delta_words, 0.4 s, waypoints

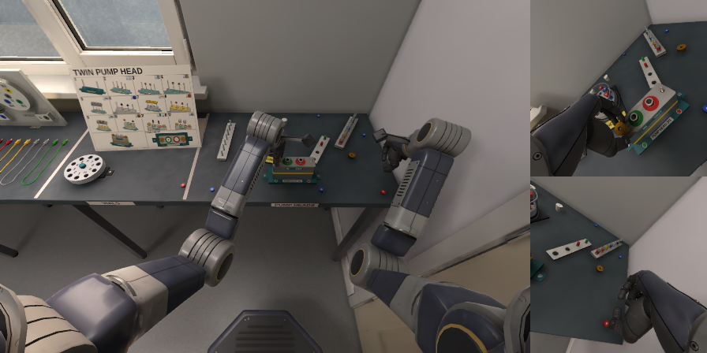R 362 507 440, -1 100 -1, 24 1 97, 5, tips 17 32 107, 18 62 108, 6 43 74, -9 40 66, -21 39 59. L 39 535 493, 0 100 -2, -22 -2 -98, 25, tips 17 -26 124, 24 -67 125, 6 -66 126, -9 -41 56, -22 -41 52. Base. Head 0 52. Camera 635, 0 79 61, 100 0 0

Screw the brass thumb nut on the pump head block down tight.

R away 1 close 1t500501499i500500500m500500500l500500500 L left 1 up 1 away 1 tipaway 1 ccw 51 tipleft 1 close 1t500499500i500499500m500501500r500500500l500500500 B500500500
